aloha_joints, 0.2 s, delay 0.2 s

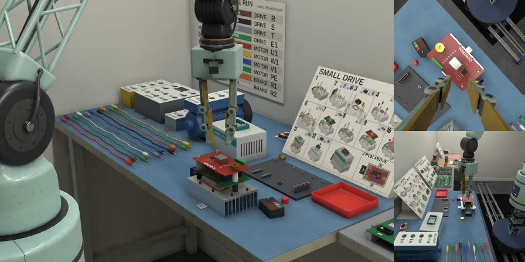R joints -21 37 116 -1 28 164, 667 237 174, 0 -1 -100, -61 79 -1, 40. Torso joints 191. Base. Camera -235 -977 734, 53 78 -34, 82 -57 -3
[-0.362, 0.647, 2.021, -0.020, 0.482, 2.862, 0.23, 0.191, 0.000, 0.000, 0.000]

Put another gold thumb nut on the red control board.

[-0.465, 0.752, 1.894, 0.004, 0.496, 2.741, 0.23, 0.191, 0.000, 0.000, 0.000]
